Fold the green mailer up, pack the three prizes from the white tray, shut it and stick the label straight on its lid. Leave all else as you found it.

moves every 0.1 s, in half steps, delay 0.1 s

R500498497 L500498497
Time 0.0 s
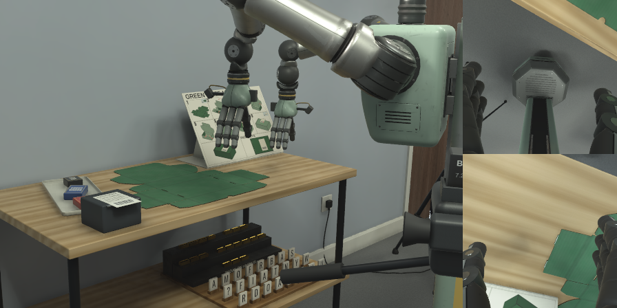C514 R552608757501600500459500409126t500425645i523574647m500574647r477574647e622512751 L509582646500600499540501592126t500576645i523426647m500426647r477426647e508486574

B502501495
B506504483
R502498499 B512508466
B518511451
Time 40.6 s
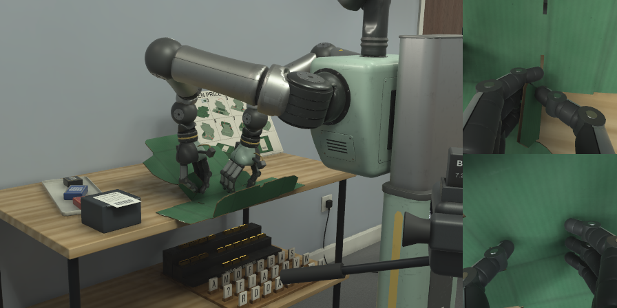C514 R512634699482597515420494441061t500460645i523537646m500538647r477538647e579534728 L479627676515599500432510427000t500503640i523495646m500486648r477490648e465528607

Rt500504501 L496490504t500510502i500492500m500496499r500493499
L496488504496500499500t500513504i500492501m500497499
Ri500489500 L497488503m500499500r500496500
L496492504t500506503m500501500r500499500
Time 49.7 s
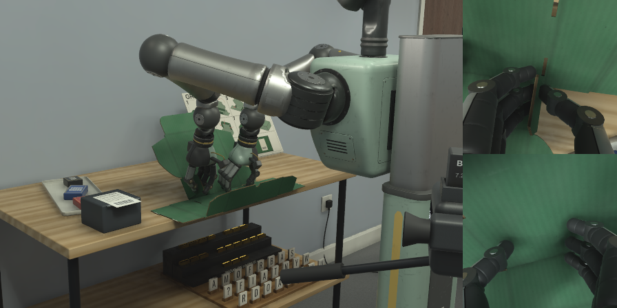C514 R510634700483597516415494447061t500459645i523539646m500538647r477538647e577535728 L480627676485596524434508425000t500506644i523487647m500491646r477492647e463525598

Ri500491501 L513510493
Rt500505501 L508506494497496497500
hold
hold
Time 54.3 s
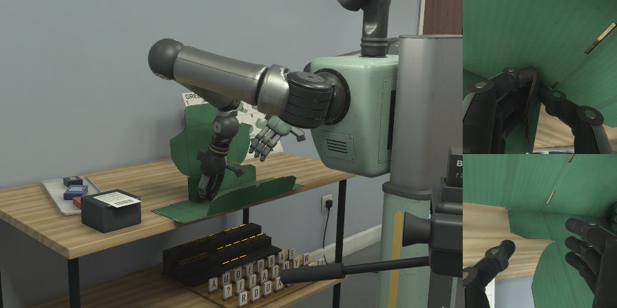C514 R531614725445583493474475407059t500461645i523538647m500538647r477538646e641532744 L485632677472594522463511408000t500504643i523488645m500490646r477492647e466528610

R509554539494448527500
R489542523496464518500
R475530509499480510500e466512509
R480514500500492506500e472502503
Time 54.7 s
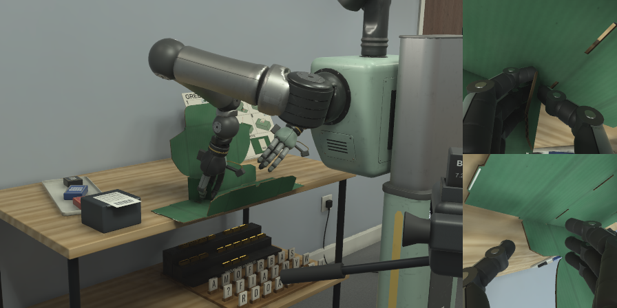C514 R532624733437571467513468406059t500461645i523538647m500538647r477538646e647543744 L485632677472594522463510408000t500505643i523488645m500490646r477492647e466528610

R493504499e493500502
Re496504499
R499498499
hold
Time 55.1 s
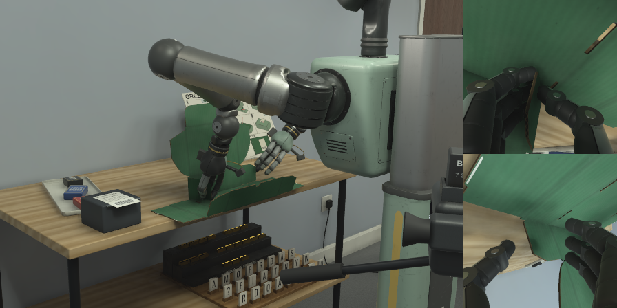C514 R530626733437569465517468407059t500461645i523538647m500538647r477538646e644543745 L485632677472594522463511408000t500505643i523488645m500490646r477492647e466528610

hold
hold
R497500497
R494500497
hold
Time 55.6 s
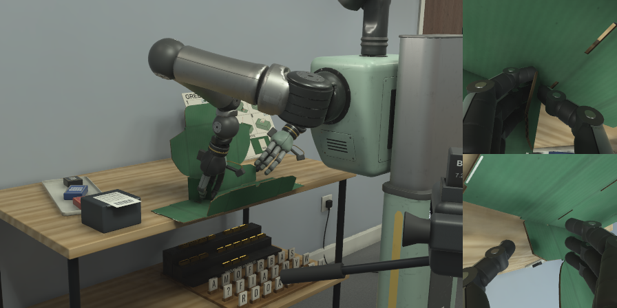C514 R530626733437569465517469407059t500461645i523538647m500538647r477538646e644543745 L485632677472594522463511408000t500505643i523488645m500490646r477492647e466528610

hold
hold
R490500490
R480500481500498500500
R472498471499498499500
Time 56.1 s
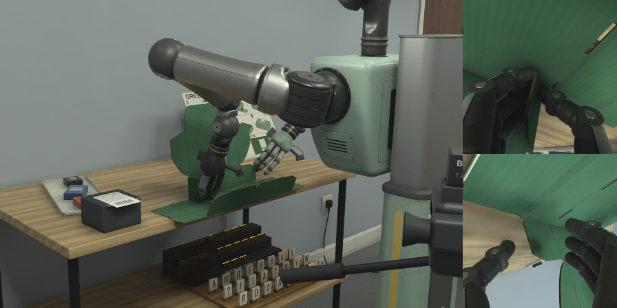C514 R529626733437569465517469407059t500461645i523538647m500538647r477538646e643543745 L485632677472594522463510408000t500505643i523488645m500490646r477492647e466528610

R472496465496502499500
R489494459487512496500
R510492455476522493500
R519488451467526494500
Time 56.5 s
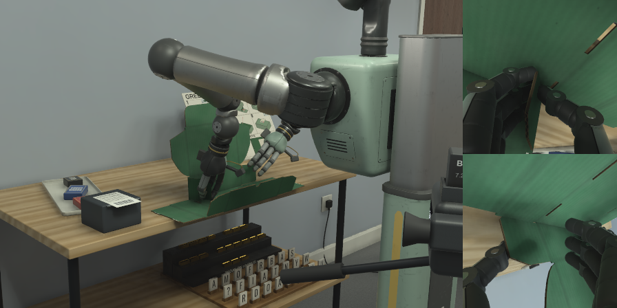C514 R524626725437568464514464408059t500461645i523538647m500538647r477538646e640544746 L485632677472594522463511408000t500505643i523488645m500490646r477492647e466528610

R514488450463528495500
R502488449463528495500
R492490448463526495500e506514500
R478490451467522496500
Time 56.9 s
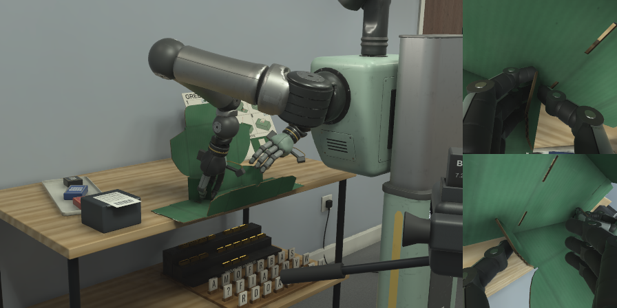C514 R527623715432562461494441419061t500460645i523538647m500538647r477538646e647548745 L485632677472594522463510408000t500505643i523488645m500490646r477492647e466528610

R469492457472518498500
R460496464482512499500
R454500470492504500500
R451500478497500500500
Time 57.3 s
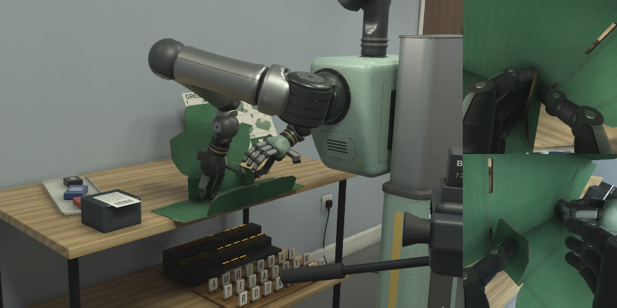C514 R521621706427555459482427434061t500460645i523538647m500538647r477538646e643551745 L485632677472594522463511408000t500505643i523488645m500490646r477492647e466528610

R450500488t500502500
R455502498
R462502505
R487500507
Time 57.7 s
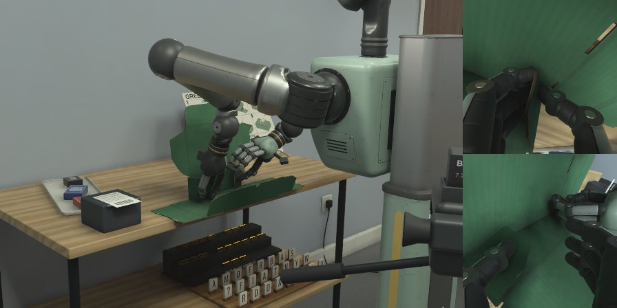C514 R511622703428554458482426435060t500460645i523538647m500538647r477538646e633553746 L485632677472594522463511408000t500505643i523488645m500490646r477492647e466528610

R514498508e514494500
R541500512503500500500e537488499
R555500514507496501500
R559502523514490503500
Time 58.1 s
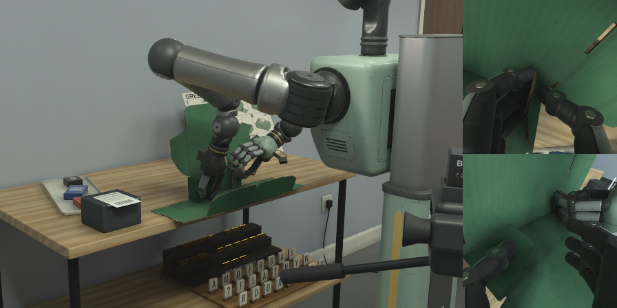C514 R513622705427555458482426435059t500461645i523538647m500538647r477538646e635552746 L485632677472594522463511408000t500505643i523488645m500490646r477492647e466528610

R552502533520486502500t500499500
R543504533521486501500
R532504525517490500500
R516502512510494501500
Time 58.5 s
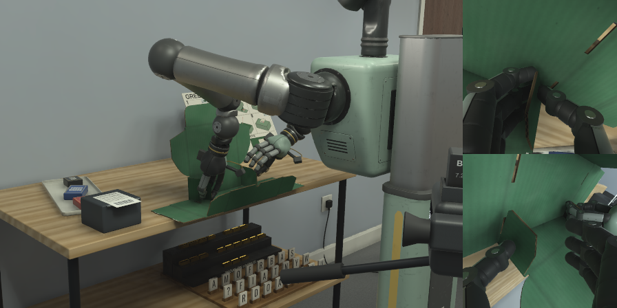C514 R525622712430559459489435425059t500461645i523538647m500538647r477538646e645549745 L485632677472594522463511408000t500505643i523488645m500490646r477492647e466528610

hold
hold
hold
R516500507
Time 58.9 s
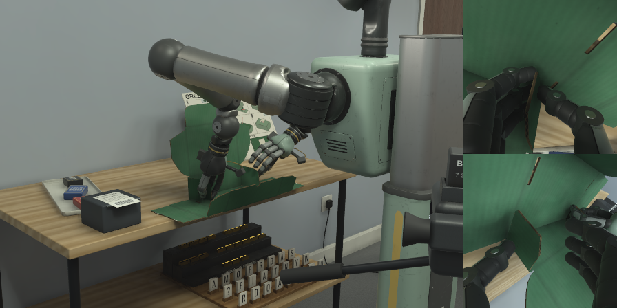C514 R527623713431560460492438422059t500461645i523538647m500538647r477538646e647549744 L485632677472594522463511408000t500505643i523488645m500490646r477492647e466528610

R536500515497502497500
R554500519484512496500
R561500517469522492500
R555502511457528492500
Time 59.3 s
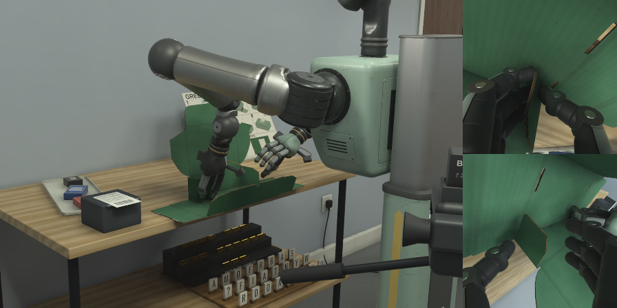C514 R534623716430559460488435425059t500461645i523538647m500538647r477538646e655549743 L485632677472594522463511408000t500505643i523488645m500490646r477492647e466528610

R545500505453532491500
R541502503452534490500
R541502503450534491500
R540502502450534491500
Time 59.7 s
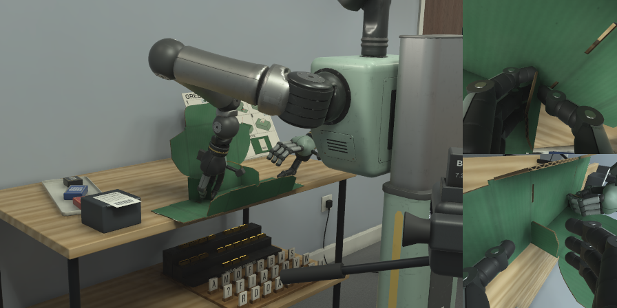C514 R545623718424550459468416456059t500461645i523538647m500538647r477538646e668552737 L485632677472594522463511408000t500505643i523488645m500490646r477492647e466528610

R541500501452532490500
R538500498452532490500
R537504491450534491500
R532506475453534491500
